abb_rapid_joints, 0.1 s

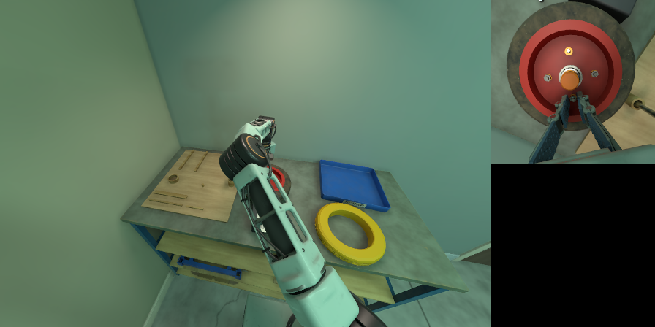R joints -43 66 -56 65 53 72 129, 639 188 988, 1 0 -100, -68 74 -1, 19. Torso joints 449. Base. Camera 3 152 1594, 74 14 -65, 19 -98 0
MoveAbsJ [-43.3,66.4,-55.9,64.9,52.6,72.3,129.0], vmax, fine, tool0;
g_MoveTo 19.0;
Set_torso [449.3];
Set_base [0.0,0.0,0.0];

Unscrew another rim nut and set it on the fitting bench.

MoveAbsJ [-43.4,66.6,-56.2,64.7,52.7,72.6,131.5], vmax, fine, tool0;
Set_base [-0.2,0.0,0.0];
